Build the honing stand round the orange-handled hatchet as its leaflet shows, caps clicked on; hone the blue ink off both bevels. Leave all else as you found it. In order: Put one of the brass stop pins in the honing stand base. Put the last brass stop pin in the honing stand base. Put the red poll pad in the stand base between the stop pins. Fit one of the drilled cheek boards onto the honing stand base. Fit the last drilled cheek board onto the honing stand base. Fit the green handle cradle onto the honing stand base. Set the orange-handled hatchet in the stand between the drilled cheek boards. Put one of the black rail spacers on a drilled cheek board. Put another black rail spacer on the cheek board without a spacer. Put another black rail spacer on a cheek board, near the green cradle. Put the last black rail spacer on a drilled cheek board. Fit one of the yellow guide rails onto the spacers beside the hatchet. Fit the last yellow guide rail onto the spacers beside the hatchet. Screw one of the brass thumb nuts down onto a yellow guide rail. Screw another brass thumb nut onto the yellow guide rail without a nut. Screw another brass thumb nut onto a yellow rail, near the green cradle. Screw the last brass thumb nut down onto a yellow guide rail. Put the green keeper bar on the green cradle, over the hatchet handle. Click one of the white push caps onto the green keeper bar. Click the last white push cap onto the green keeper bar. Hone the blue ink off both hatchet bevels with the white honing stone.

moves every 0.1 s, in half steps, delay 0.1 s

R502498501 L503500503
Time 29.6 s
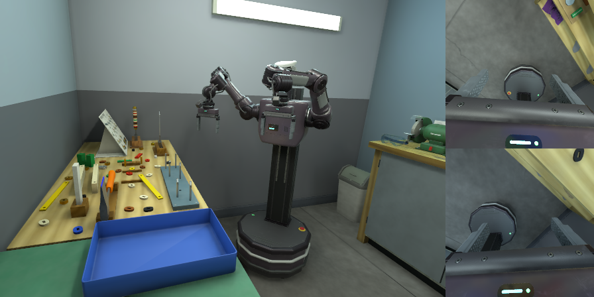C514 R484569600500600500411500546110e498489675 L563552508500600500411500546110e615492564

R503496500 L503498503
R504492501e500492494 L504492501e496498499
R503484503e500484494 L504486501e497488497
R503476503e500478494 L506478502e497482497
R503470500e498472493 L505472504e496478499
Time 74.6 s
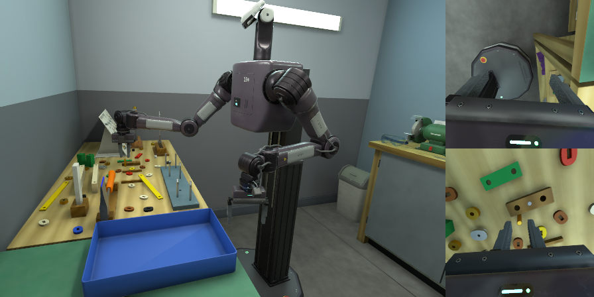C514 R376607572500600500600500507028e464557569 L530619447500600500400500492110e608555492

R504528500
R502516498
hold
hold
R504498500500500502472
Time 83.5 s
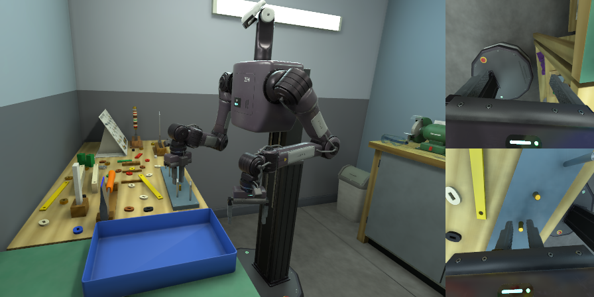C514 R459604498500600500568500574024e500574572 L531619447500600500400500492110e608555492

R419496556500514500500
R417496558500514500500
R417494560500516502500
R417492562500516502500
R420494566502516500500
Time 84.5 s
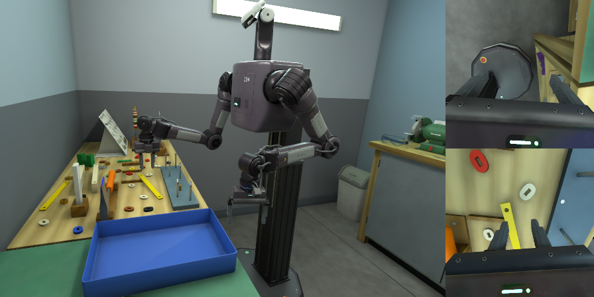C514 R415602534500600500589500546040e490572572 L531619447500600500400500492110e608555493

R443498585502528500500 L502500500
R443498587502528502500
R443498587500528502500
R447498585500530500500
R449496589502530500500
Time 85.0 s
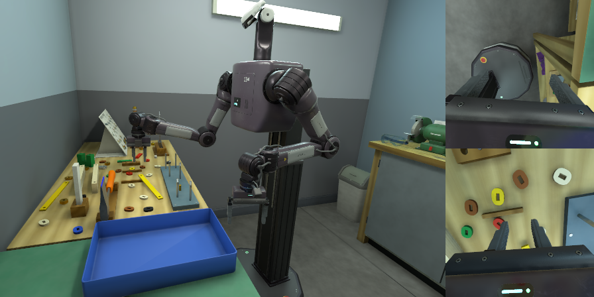C514 R397602560501600500599499517040e481568574 L531619447500600500400500492110e608555493

R453498592502528502500
R459498594500520502500
R465498594
R471496597
R475496599
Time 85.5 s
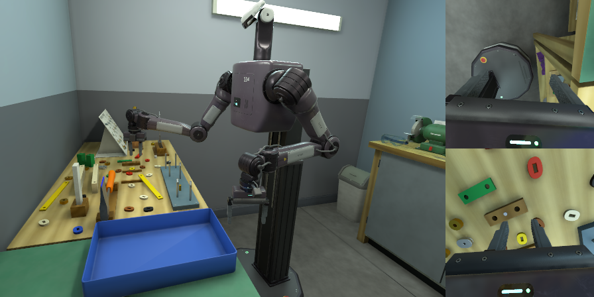C514 R387602583500600499600500502040e472562578 L531619447500600500400500492110e608555493

R478496601
R483498599
R483496597
R483496595
R486496579
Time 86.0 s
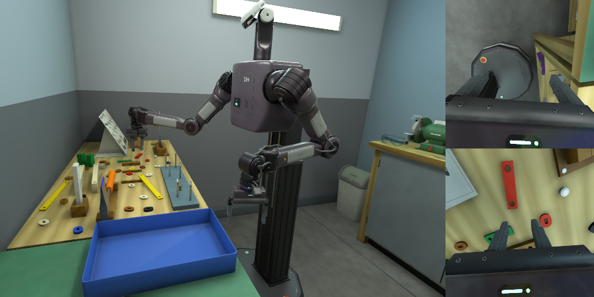C514 R380602611500600499600500503040e464554585 L531619447500600500400500492110e608555493

R491496556
R496496528
R502496508
R502498500
hold
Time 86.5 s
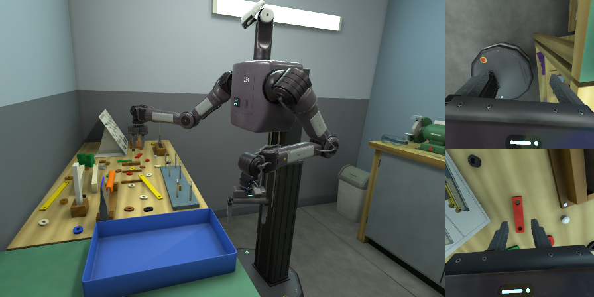C514 R378602622500600500600500503040e461550588 L531619447500600500400500492110e608555493

hold
R502498498500502500500
hold
R502508498
R500534494
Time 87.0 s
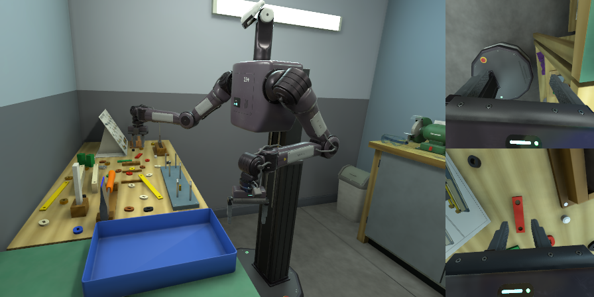C514 R378603622500600500600500502040e460550587 L531619447500600500400500492110e608555493

R500548492
R500544494
R502534498
R504530498
R504522498
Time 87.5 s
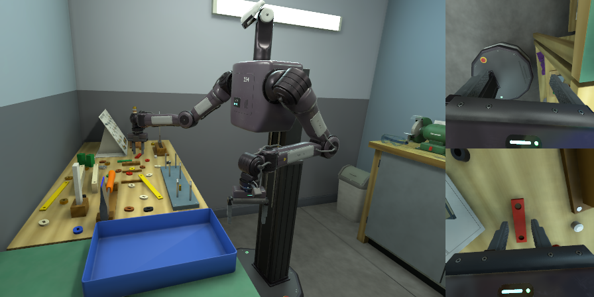C514 R378615621500600500600500502040e459549586 L531619447500600500400500492110e608555493

R502510498
hold
R502496500
R504496500502500500460
hold
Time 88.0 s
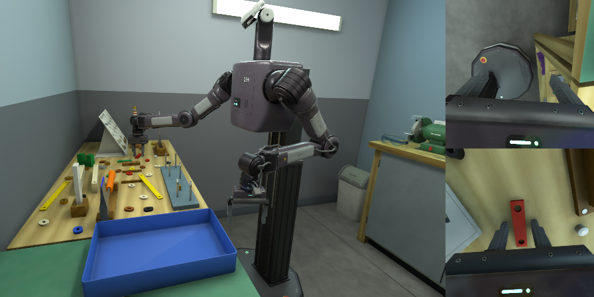C514 R378616621500600500600500502040e459549586 L531619447500600500400500492110e608555493

hold
hold
R502498500
hold
hold
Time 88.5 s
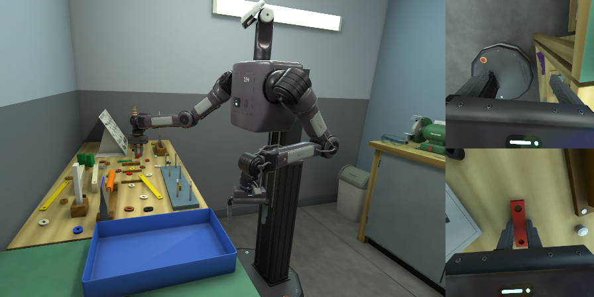C514 R378616621500600501600500502020e459549586 L531619447500600500400500492110e608555493

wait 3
R504496498
hold
hold
R504472498
R508448496
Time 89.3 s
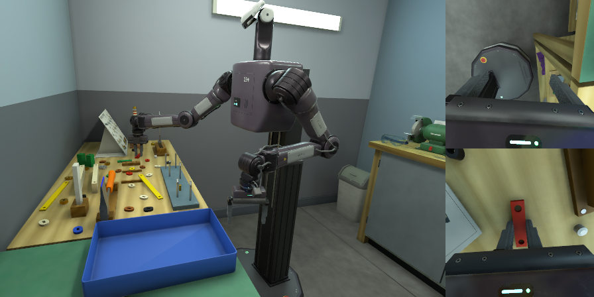C514 R378614621500600500600500502020e460550586 L531619447500600500400500492110e608555493

R521452491
R539468484
R563482475
R586488467
R598492463
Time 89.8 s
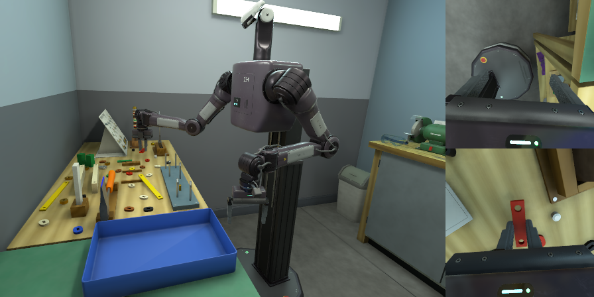C514 R391606615500600501600500502020e474562585 L531619447500600500400500492110e608555493

R602492461
R602494461
R602494459
R602494459
R602494461
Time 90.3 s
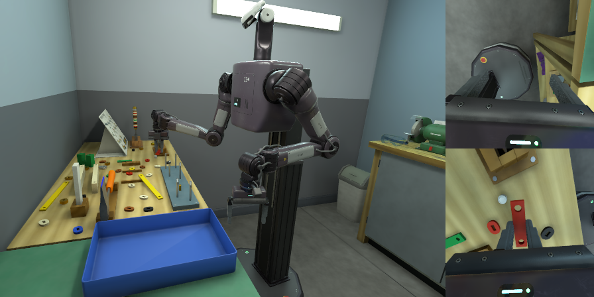C514 R418604605500600501600500502020e501573587 L531619447500600500400500492110e608555493

R602492461
R600492461
R600494459
R600494457e603488490
R595494449e601480489
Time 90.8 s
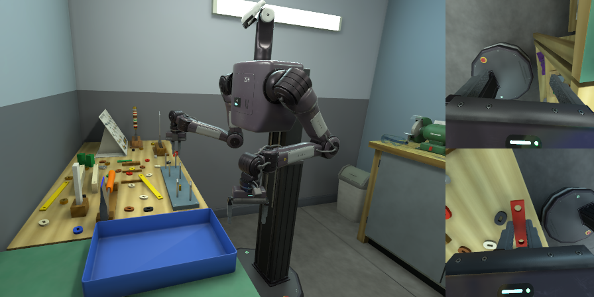C514 R446603594500600501600500502020e529572586 L531619447500600500400500492110e608555492

R588496437e592472501
R574496424e577468516
R559496415e557466529
R543498406e528470544
R532500400e499480552
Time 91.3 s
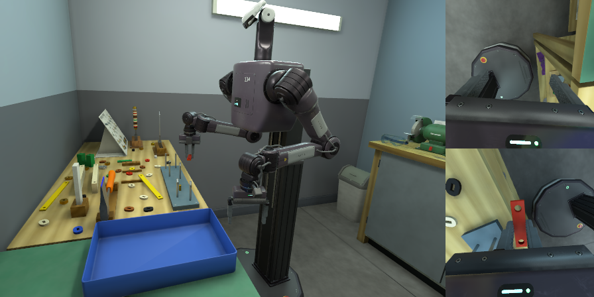C514 R466602569500600501600500502020e547563593 L531619447500600500400500492110e608555492

R526502395e473492553
R526502395e453500548
R524500395e438510535
R524500395e427518516
R522500395498500500500e420526496
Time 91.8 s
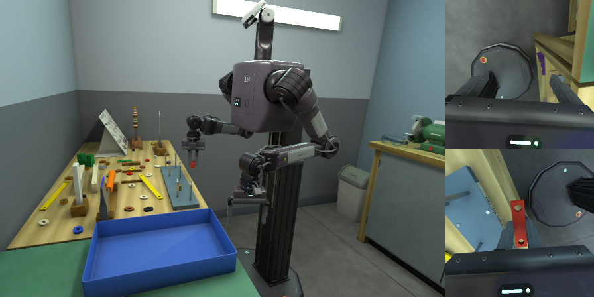C514 R472602544500600501600500502020e533564604 L531619447500600500400500492110e608555492

R514500395498498500500e421534472
R494500396498488500500e427540440
R471500398500478500500e437542414
R451500407500470500500
R440500419500468500500
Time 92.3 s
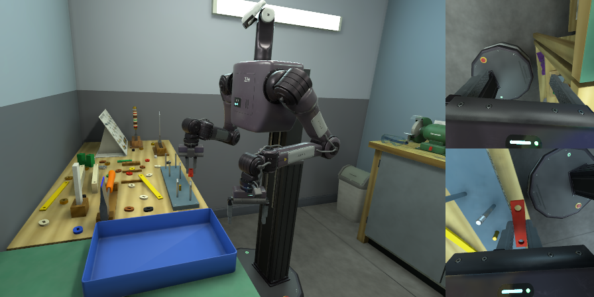C514 R467602514501600501598499520020e514573588 L531619447500600500400500492110e608556492

R445498437500472500500
R460498456500480502500
R479498479498490502500
R494498496
hold
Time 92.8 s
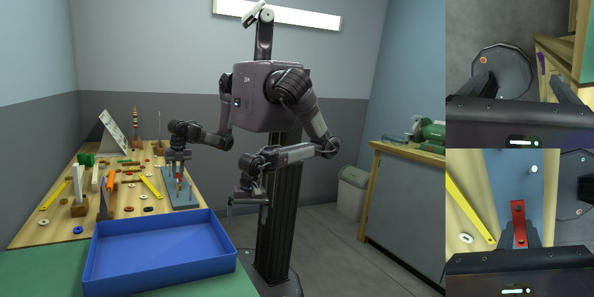C514 R460602505500600501595499532020e508575575 L531619447500600500400500492110e608555492

hold
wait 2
R500500502
R498500504
hold
hold
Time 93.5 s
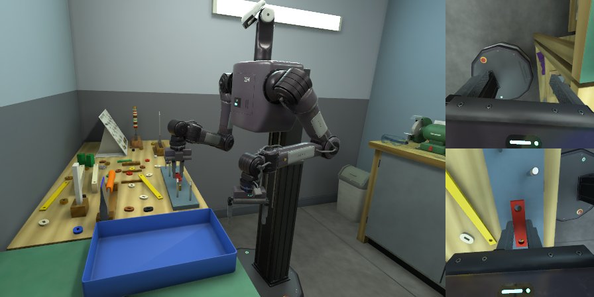C514 R459602506500600501595500532020e508575575 L531619447500600500400500492110e608555492

R502500500
hold
R502500498500498500500
R504502496
R506504494
R506504492
R506504492
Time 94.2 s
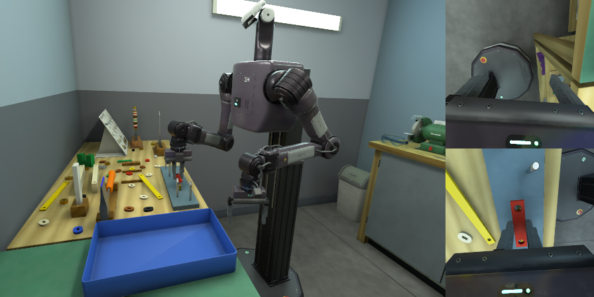C514 R460603504500600501595499532020e508575575 L531619447500600500400500492110e608555492

R506504492
R504504492
R504506494
R504508496
R502510500
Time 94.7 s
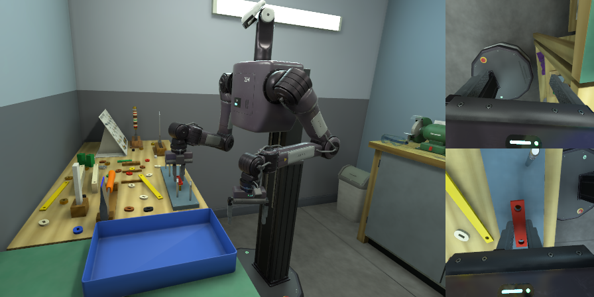C514 R461605502500600501595499532020e508575574 L531619447500600500400500492110e608555492

R502510502
R502510502
R502510500
R502510500
R502510502
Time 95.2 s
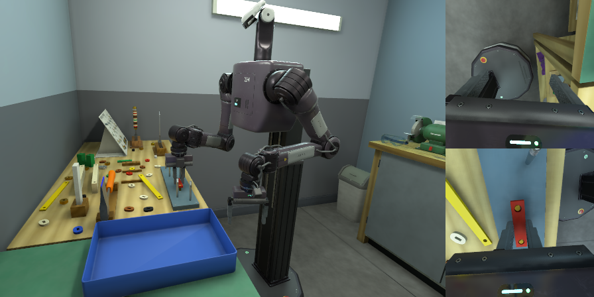C514 R461608502500600501595499532020e509576574 L531619447500600500400500492110e608555492

R500510502
R500510502
R502510500
R502510500
R500508502
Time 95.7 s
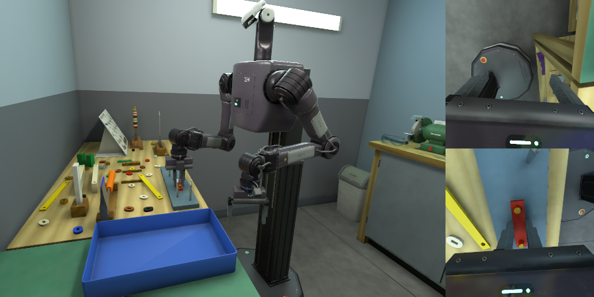C514 R461611502500600501595499532020e510576575 L531619447500600500400500492110e608555492

R500508502
hold
hold
R500500500
hold
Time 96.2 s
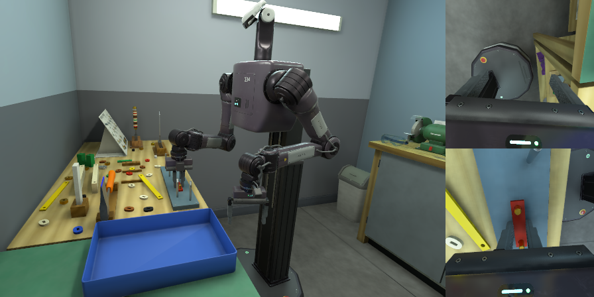C514 R461612502500600501595499532020e510576574 L531619447500600500400500492110e608556492

hold
hold
hold
hold
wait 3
R502498500500500500512
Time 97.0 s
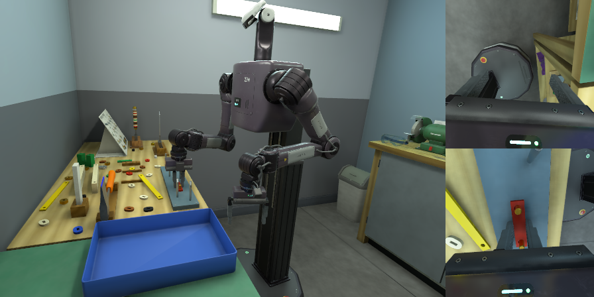C514 R461612502500600501595499532020e510576574 L531619447500600500400500492110e608555492

hold
hold
hold
hold
R500500502
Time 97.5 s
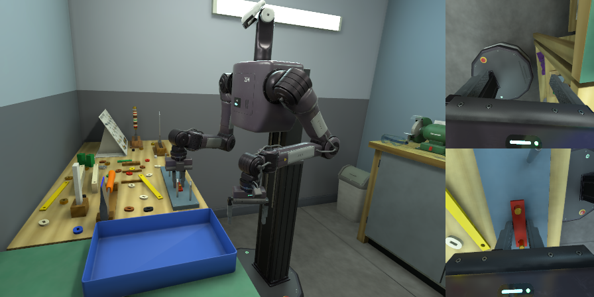C514 R461612502500600501595499532032e510576574 L531619447500600500400500492110e608555492

R500490502
R502468502
R494456504
R477462509
R455472516500502500506
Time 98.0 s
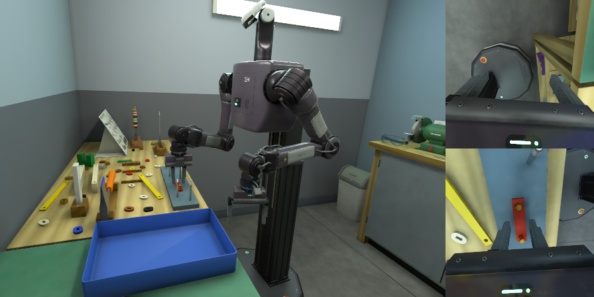C514 R458605503500600501595500532032e507575573 L531619447500600500400500492110e608555492

R429476520500506500500
R412478525500508500500
R404480529500508500500
R402480531500506502500
R404480535500506502500
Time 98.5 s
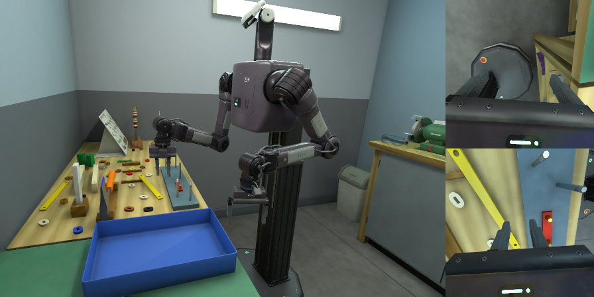C514 R437599509501600501596499527038e498574565 L531619447500600500400500492110e608555492

R406482541500508502500
R407484547500510502500
R411488553500512500500
R417492560500514500500
R418496566502514502500
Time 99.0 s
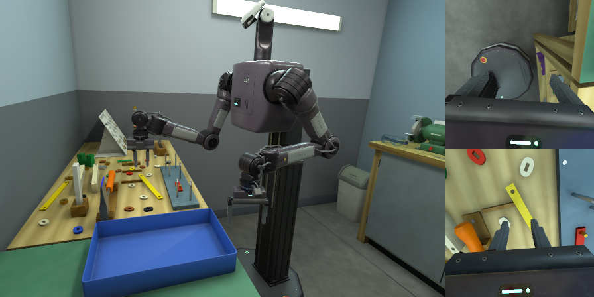C514 R411596521501600500598499518038e485570561 L531619447500600500400500492110e608555493

R420498568502514502500
R424498570500514502500
R426496572500514502500
R428496576500512502500
R432498578500512502500
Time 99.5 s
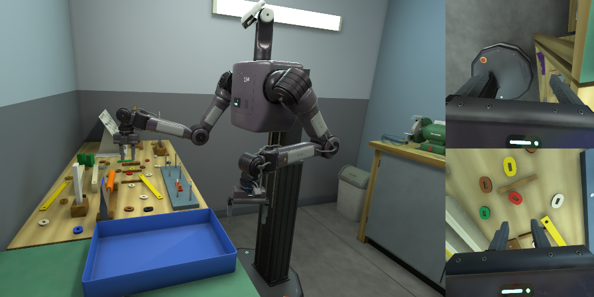C514 R389595541500600501600500505038e472563563 L531619447500600500400500492110e608555493

R437498583500510502500
R445496587
R451496591
R457498594
R461498596
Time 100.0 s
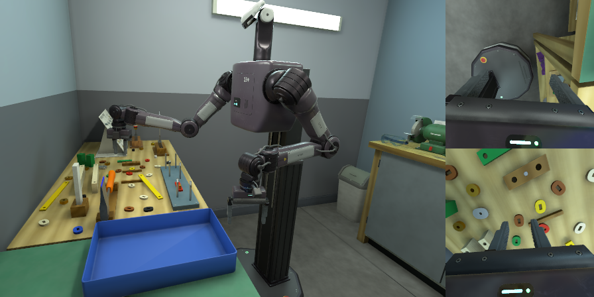C514 R373595565500600500600500499038e461554568 L531619447500600500400500492110e608555493

R461496594
R465496584
R474496565
R486496539
R497496516
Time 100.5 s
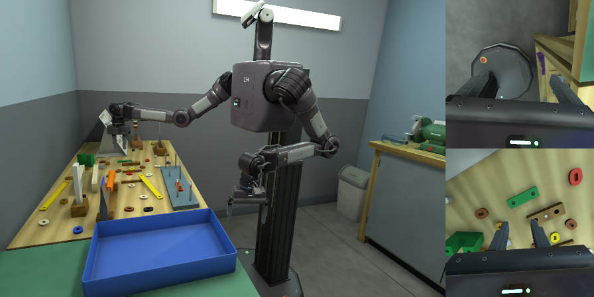C514 R363595587500600500600500499038e453544575 L531619447500600500400500492110e608555493

hold
hold
hold
hold
hold
R502496498
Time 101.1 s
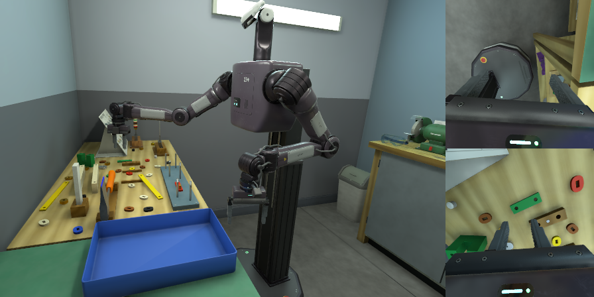C514 R363595588500600500600500499038e453544576 L531619447500600500400500492110e608555493

R504494498
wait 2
R502498498
hold
B500500507
B501500521
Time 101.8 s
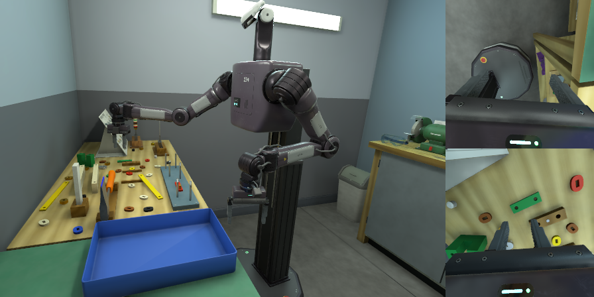C514 R363595587500600500600500500038e453544575 L531619447500600500400500491110e609555493

B501499538
B501499551
B502499561
B502499566
B502499569
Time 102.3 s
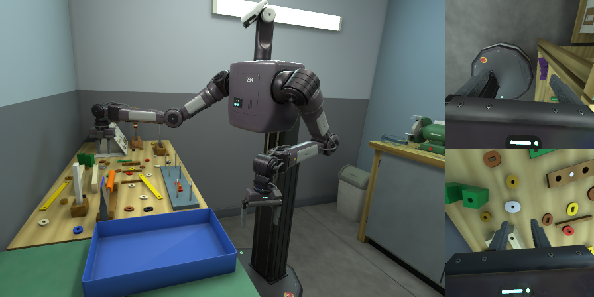C514 R353595547500600500598500520038e444544554 L546619444500600500404500472110e613555505

B502499567
B502499561
B501499551
B501499538
B500499523
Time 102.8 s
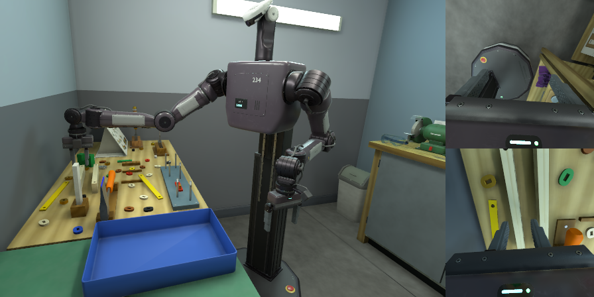C514 R352595504500600500592500540038e439544530 L563619444500600500412500452110e615555518

hold
hold
hold
hold
hold
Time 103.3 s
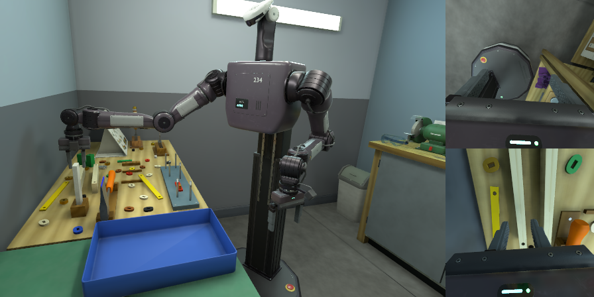C514 R353595502500600500591500541038e439544528 L564619445500600500413500451110e615555519

R505518498
R508538498
R508542498
R505534498
R504528500500500500500
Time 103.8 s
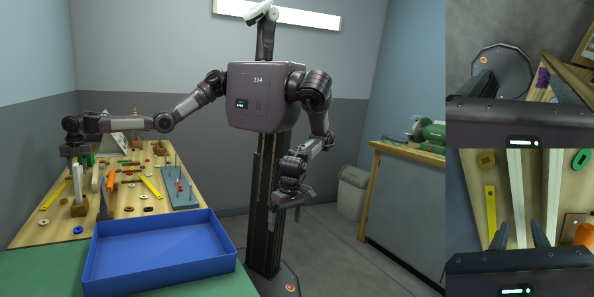C514 R353604501500600500591500541038e440545528 L564619445500600500413500451110e615555519

R504524500
R503522499
R504520500
R504510502
hold
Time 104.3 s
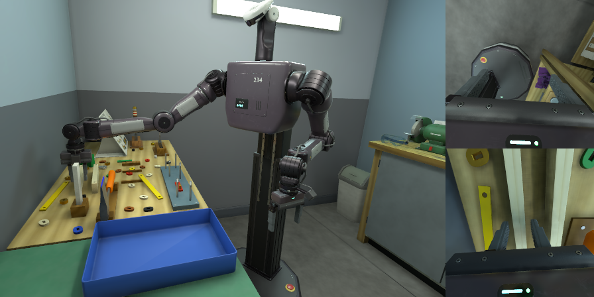C514 R354610501500600500591500542038e440544527 L564619445500600500413500451110e615555519

hold
R503496499500500500462
hold
hold
R504498502
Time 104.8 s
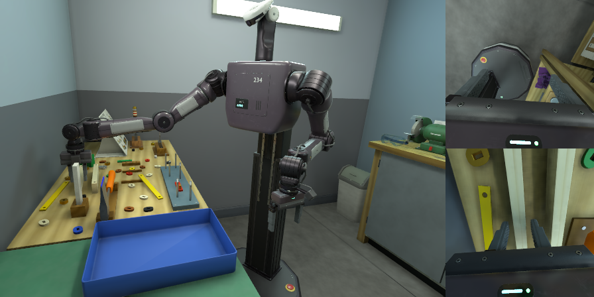C514 R353610500500600500591500542038e439544527 L564619445500600500413500451110e615555519

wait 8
R504496502
hold
hold
R504496500
hold
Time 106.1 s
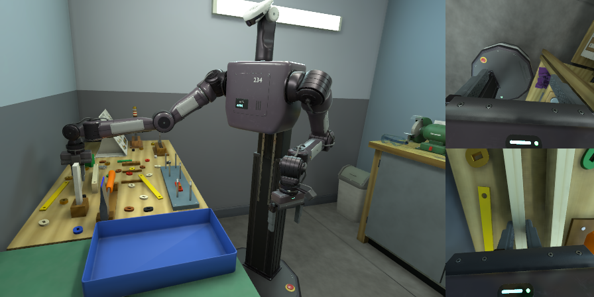C514 R354610501500600500591500541019e440544527 L564619445500600500413500451110e615555519

R504494500
R504476502
R502458501
R503454499
R504462500
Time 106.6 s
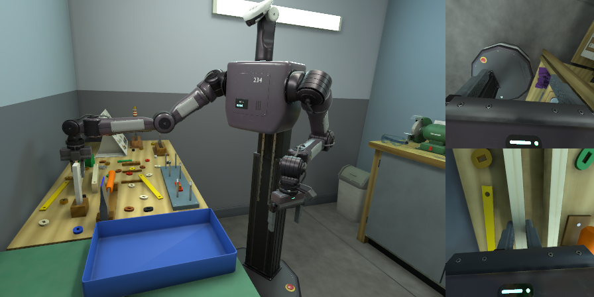C514 R354603501500600500591500541019e440545528 L564619445500600500413500451110e615555519

R504476502
hold
hold
hold
R504492500 L502494501
R504480500e500482500 L502482501e499484497
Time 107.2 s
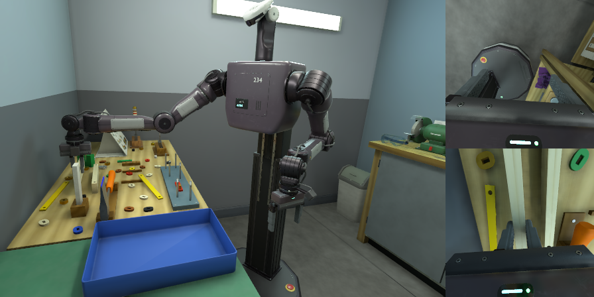C514 R354600501500600500591500541019e440545528 L564618445500600500413500451110e615555518

R504464500e498462499 L504466500e499466497
R502450501e498452499 L504454500e500458496
R504446502e498456499 L502450501e502460496
R502448501e498456499 L502452501e502462496
R503456499e498458499 L503460499e500464496
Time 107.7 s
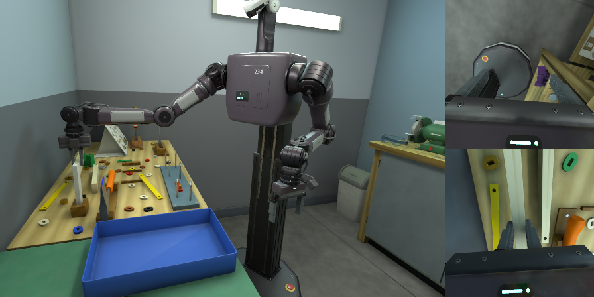C514 R354589501500600500591500541019e440535528 L564607445500600500413500451110e616544519

R504468500e499458497 L503472499e497464496
R504484502e499470497 L502486501e496476498
Le499492497
L503500499
hold
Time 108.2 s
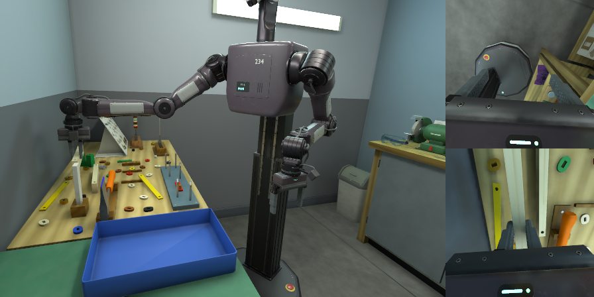C514 R354585501500600500591500542019e440529528 L564602445500600500413500451110e615539519

hold
R537494495497502501500
R571492490494502499500
R597490488493502496500
R609486488491502495500
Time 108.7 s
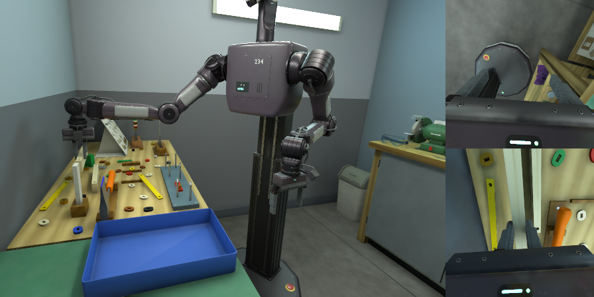C514 R363584499500600497591501540019e451540530 L564602445500600500413500451110e615539519

R614490486491502495500
R613494488491502495500
R615496493496498495500
R615498498501492498500 L502500501
R611502500504488500500
